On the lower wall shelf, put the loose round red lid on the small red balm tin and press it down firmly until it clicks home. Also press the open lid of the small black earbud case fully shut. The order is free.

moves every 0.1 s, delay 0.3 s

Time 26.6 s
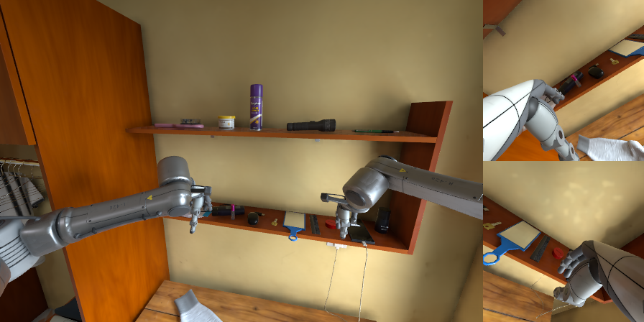C514 R584592396502600506538493592032t515527634i526575636m507575635r489544571e623539296 L468584403502600508484509402104t509511633i526388635m507388635r489457572e387559330

Rt498489500i500511500m500511500
R500499499t498489500i500511500m500511500
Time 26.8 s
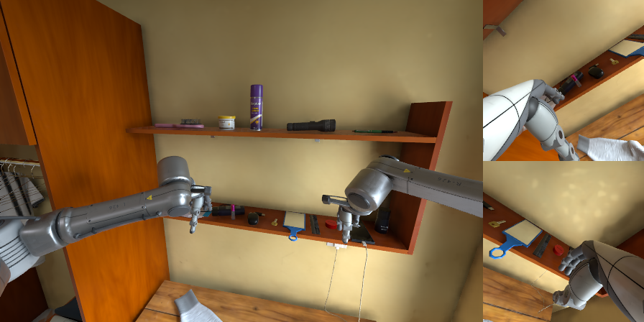C514 R583592393502600506538494592046t514520634i526582636m507582635r489544571e625538295 L468584403502600509484509402104t509511633i526388635m507388635r489457572e387559330

Rt498489500i500511500m500511500
Rt498489499i500510500m499511500
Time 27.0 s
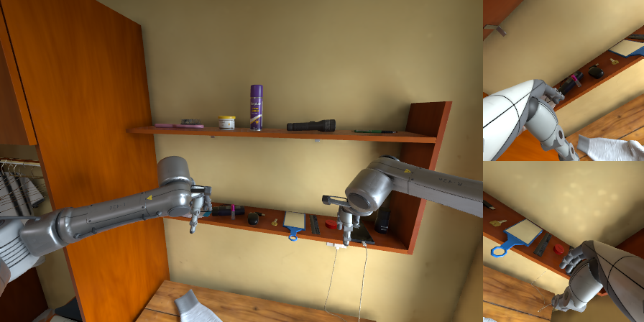C514 R583592392502600505538494593060t512513634i526589636m507589635r489544571e625538295 L468584403502600509484509402104t509511633i526388635m507388635r489457572e387559330

R500498499t498490499i500510500m499511500
R500498500t499491499i500508499m500509500
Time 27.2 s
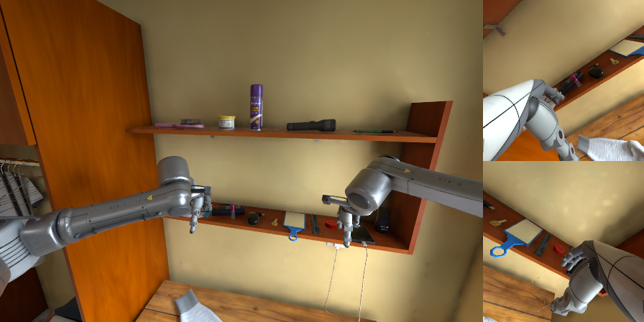C514 R583592392502600505538495593078t511504635i526598636m507598636r489544571e625538294 L468584403502600508484509402104t509511633i526388635m507388635r489457572e387559330

Ri500505499
hold
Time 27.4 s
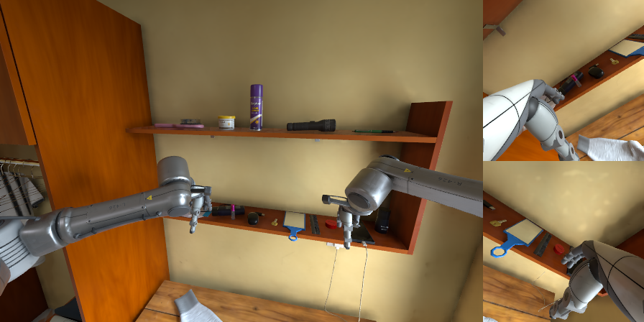C514 R583592392502600505538495593092t510497634i526606636m507605636r489544571e625538295 L468584403502600509484509402104t509511633i526388635m507388635r489457572e387559330

hold
R500499498
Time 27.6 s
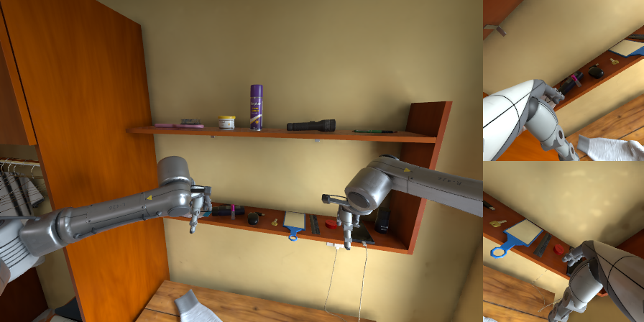C514 R583591393502600505538495593104t509491633i526611635m507611636r489544571e624538295 L468584403502600509484509402104t509511633i526388635m507388635r489457572e387559330

hold
hold
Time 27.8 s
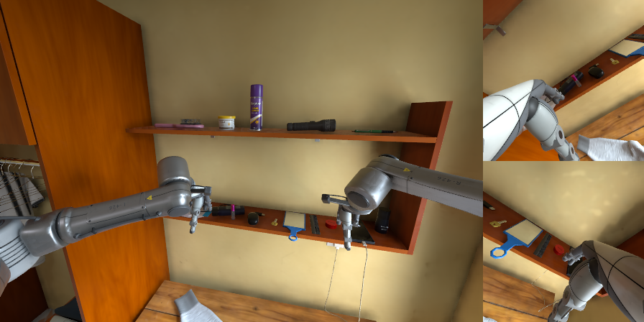C514 R583591393502600505538495593104t509490633i526612635m507612636r489544571e624538295 L468584403502600509484509402104t509511633i526388635m507388635r489457572e387559330

hold
hold
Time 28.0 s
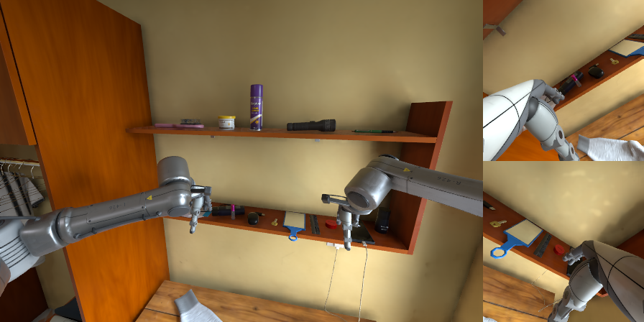C514 R583591393502600505538495593104t509490633i526612635m507612636r489544571e624537295 L468584403502600509484509402104t509511633i526388635m507388635r489457572e387559330

hold
hold
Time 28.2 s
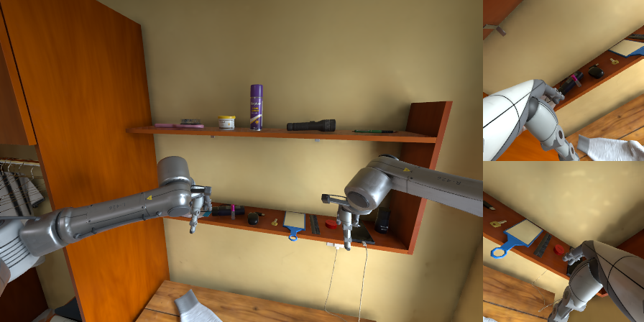C514 R583591393502600505538495593104t509490633i526612635m507612636r489544571e624538295 L468584403502600509484509402104t509511633i526388635m507388635r489457572e387559330

hold
hold
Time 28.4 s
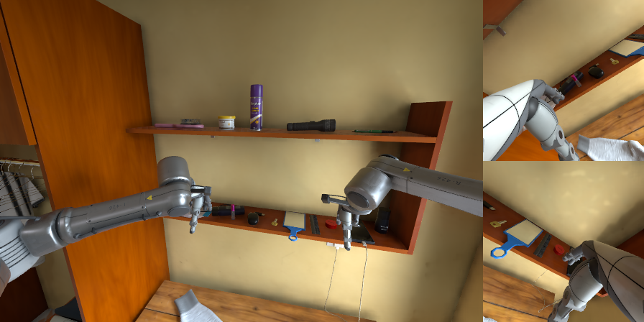C514 R583591393502600505538495593104t509490633i526612635m507612636r489544571e624537295 L468584403502600509484509402104t509511633i526388635m507388635r489457572e387559330

done
